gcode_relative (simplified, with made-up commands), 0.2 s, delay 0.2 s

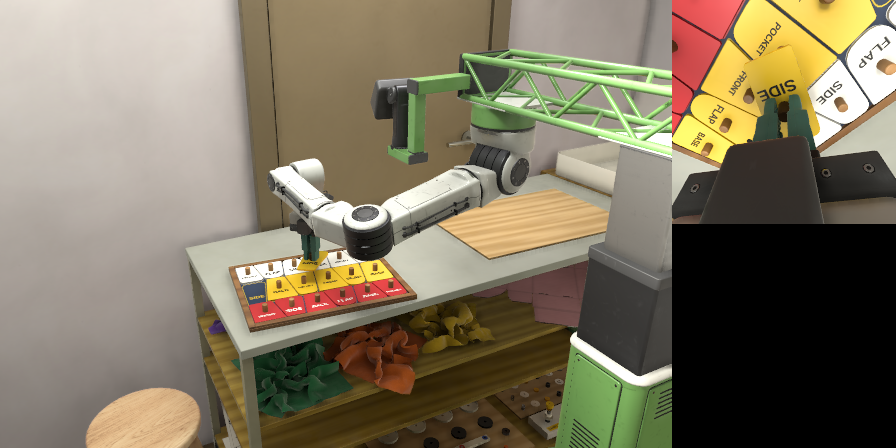R 619 361 78, 0 0 -100, 73 68 0, 12. Base. Camera -678 875 762, 84 -38 -39, -42 -91 -3

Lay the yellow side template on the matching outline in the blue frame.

G91 G1 X-2.9 Y47.5 Z-5.4 A0.1 B-0.3 C8.3 S0.3
